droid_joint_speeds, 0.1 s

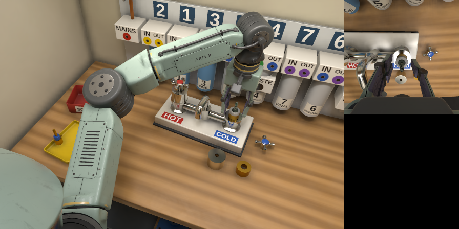R joints -23 108 77 77 -105 -106 -53, 760 -178 120, 0 0 -100, -10 -99 0, 46. Torso joints 584. Camera 154 -194 689, 65 23 -72, 34 -94 1

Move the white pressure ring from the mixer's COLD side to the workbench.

[0.00, 0.00, 0.00, 0.00, 0.00, 0.00, 0.00, 0.95, 0.000]
